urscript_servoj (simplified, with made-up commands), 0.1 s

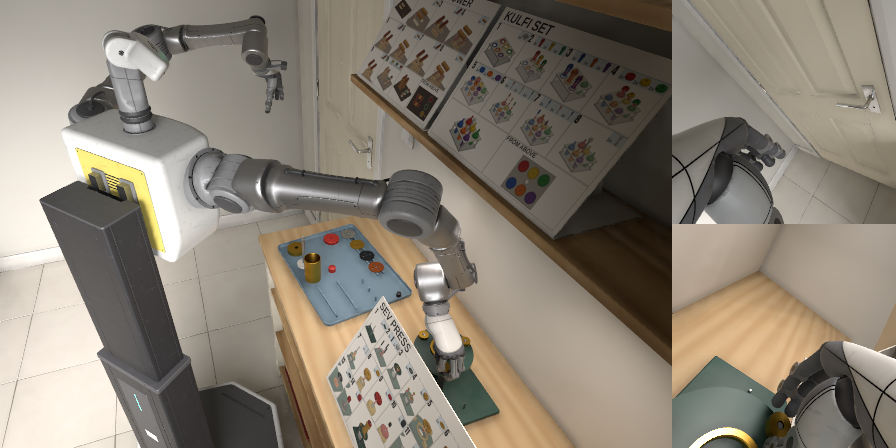R joints 28 101 -87 90 -106 59 -34, 211 -731 120, 0 0 -100, -70 -72 0, 28, tips 15 28 134, 26 73 135, 6 73 135, -11 43 71. L joints 97 47 -71 92 -112 93 -97, 661 82 488, 0 0 -100, -94 -35 0, 104, tips 9 10 133, 25 -112 135, 6 -113 135, -11 -113 131. Torso joints 925. Base. Camera -555 -843 1083, 70 39 -59, 49 -87 1
right: servoj([0.4923, 1.7687, -1.5131, 1.5697, -1.8478, 1.0212, -0.5991])
right: rq_move(185)
right: set_thumb([0.015, 0.028, 0.134])
right: set_index([0.026, 0.073, 0.135])
right: set_middle([0.006, 0.073, 0.135])
right: set_ring([-0.011, 0.043, 0.071])
left: servoj([1.6960, 0.8226, -1.2379, 1.5983, -1.9583, 1.6244, -1.6935])
left: rq_move(0)
left: set_thumb([0.009, 0.010, 0.133])
left: set_index([0.025, -0.112, 0.135])
left: set_middle([0.006, -0.113, 0.135])
left: set_ring([-0.011, -0.113, 0.131])
set_torso([0.925])
set_base([0.000, 0.000, 0.0000])

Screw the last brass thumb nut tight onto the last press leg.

right: servoj([0.4651, 1.8115, -1.5187, 1.7016, -2.1445, 0.8932, -0.6610])
right: rq_move(186)
right: set_index([0.026, 0.072, 0.136])
right: set_middle([0.007, 0.072, 0.135])
set_base([0.000, 0.000, 0.0004])
